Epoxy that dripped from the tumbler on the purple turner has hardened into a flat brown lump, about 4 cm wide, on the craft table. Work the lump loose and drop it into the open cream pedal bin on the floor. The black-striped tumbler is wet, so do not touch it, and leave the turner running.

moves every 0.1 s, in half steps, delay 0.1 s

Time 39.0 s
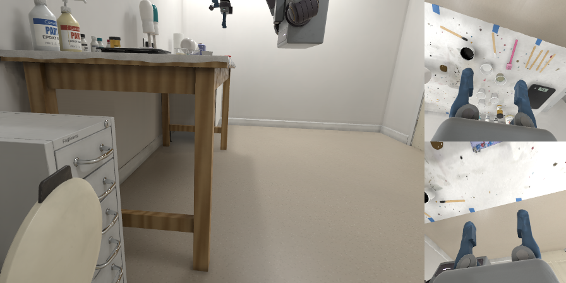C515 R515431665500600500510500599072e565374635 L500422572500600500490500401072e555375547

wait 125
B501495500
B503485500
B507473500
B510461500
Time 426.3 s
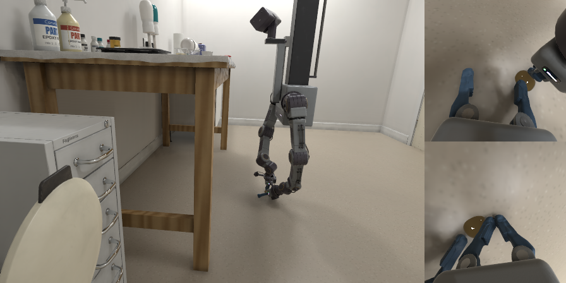C515 R595681636504594533512467593000e591591664 L584679616450556566580502559071e609594554

hold
hold
hold
hold
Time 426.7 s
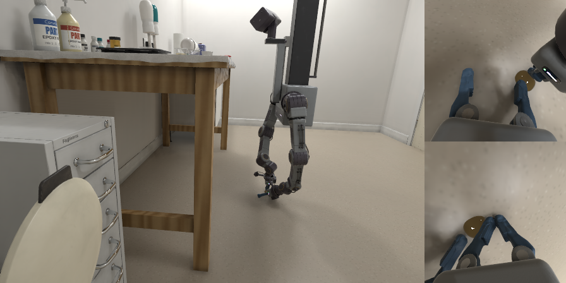C515 R595681636504594533512467593000e591591664 L584679616450556566580502559071e609594554

hold
R500500487496500500500
R499502488481500502500
R498504490465500504500
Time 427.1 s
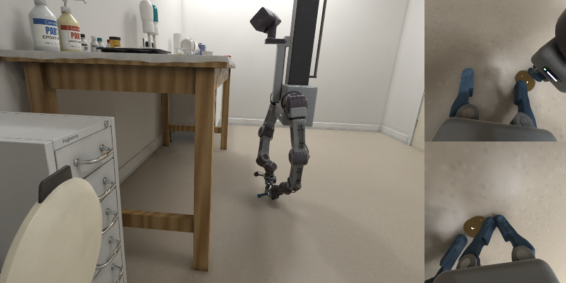C515 R595681636504594533512467594000e591591664 L584679616450556566580502559071e609594554

R500506491454500505500
R500504491451500506500
R500502491451500506500
R500500491451500506500
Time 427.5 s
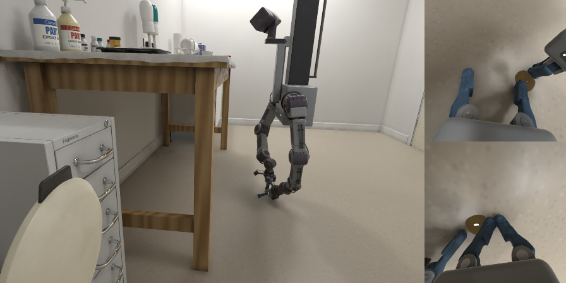C515 R595681636501600508512492599000e587590678 L584679616450556566580502559071e609594554

R502496492449500505500e484480577
R501492494451500506500e494482570
R501490494451500506500
R500488496451500506500
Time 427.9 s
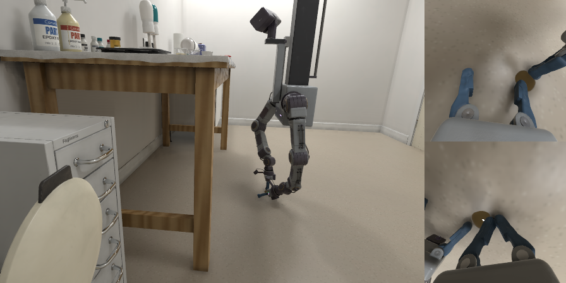C515 R595680634497598478512522597000e584587691 L584679616450556566580502559072e609594555

R500488496451500506500
R500490496454500505500
R500494496467500505500
R501496498481500502500
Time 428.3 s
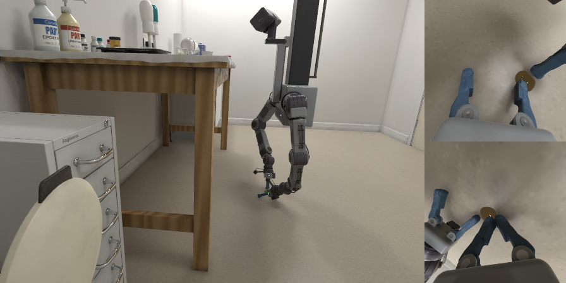C515 R595678633494588452511548587000e585585698 L584679616450556566580502560072e610594555

hold
R501500503
hold
hold
